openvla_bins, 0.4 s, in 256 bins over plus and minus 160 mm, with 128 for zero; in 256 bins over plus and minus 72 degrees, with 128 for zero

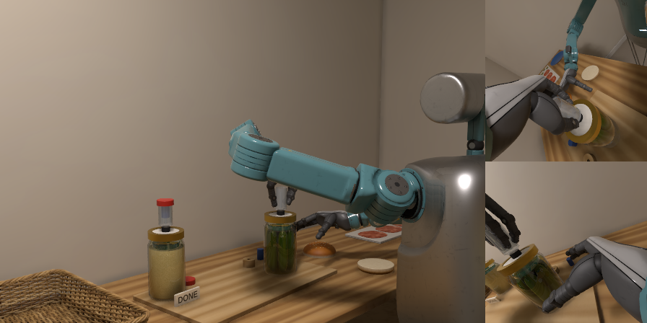R 187 208 1645, -78 41 -48, -56 -10 82, 96, tips 16 -12 123, 21 104 125, 4 106 126. L 111 112 1578, 3 99 16, -83 11 -55, 28, tips 13 -22 124, 23 -64 125, 4 -65 125. Base. Camera 529, -1 -99 -13

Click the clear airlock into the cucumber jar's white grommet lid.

128 128 128 128 128 128 255 128 128 128 128 128 128 128 128 128 128 128 128 128 128 128 102 128 138 128 129 119 129 128 120 129 128 128 128
